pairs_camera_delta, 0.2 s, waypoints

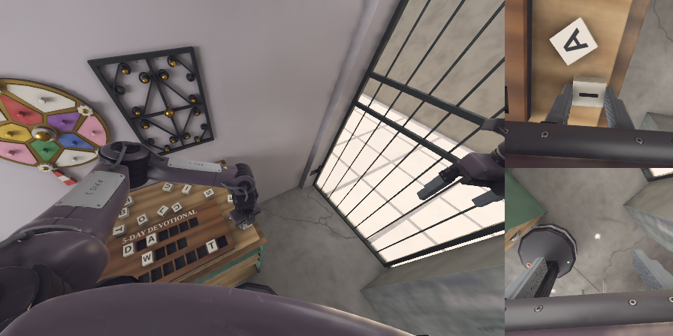R 467 69 393, 0 65 76, 99 12 -10, 110. L -26 227 703, 0 64 77, 84 -41 34, 39. Base. Camera 726, 0 -64 -76

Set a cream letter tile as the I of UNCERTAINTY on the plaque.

R: position x=+0 y=+0 z=+1 rotation rx=+0.1 ry=+0.1 rz=+0.0 | L: position x=-7 y=-13 z=-23 rotation rx=-0.4 ry=+0.1 rz=+0.0 grip=-10 | base forward=-1 left=+0 turn_left=+0.0
